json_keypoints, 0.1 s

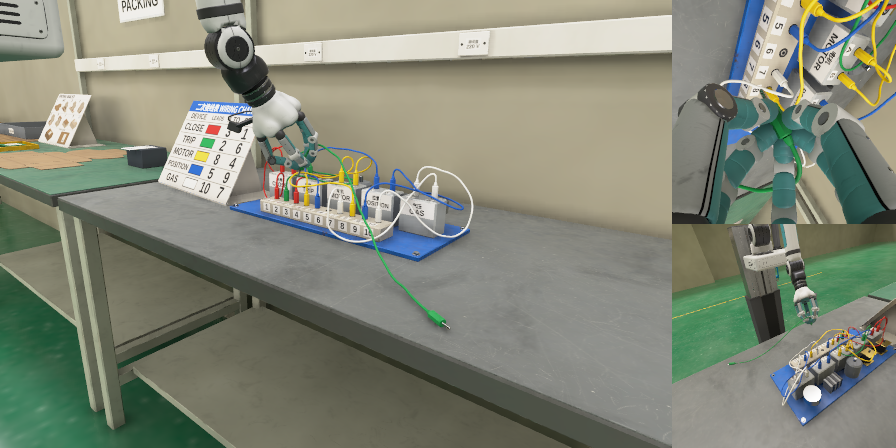R 605 -87 170, 59 -17 -79, 61 -55 57, 14, tips 0 -22 144, 11 -4 147, 8 9 145, -7 9 145, -11 -4 147. Camera -80 -672 302, 77 57 -29, 59 -80 2
{"arm": {"points": [534.6, -66.2, 265.5, 594.4, -77.4, 160.7, 615.2, -95.9, 180.0], "thumb": [0.0, -21.5, 144.4], "index": [10.7, -3.8, 146.6], "middle": [7.7, 8.9, 144.6], "ring": [-6.7, 9.2, 145.5], "little": [-10.5, -3.6, 146.9]}}

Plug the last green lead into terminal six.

{"arm": {"points": [556.6, -67.0, 265.0, 627.5, -80.1, 167.7, 647.0, -93.5, 188.9], "thumb": [0.0, -2.5, 133.3], "index": [-22.3, 8.2, 118.6], "middle": [-12.3, -13.1, 122.6], "ring": [13.1, -15.9, 120.5], "little": [24.4, 8.3, 116.9]}}
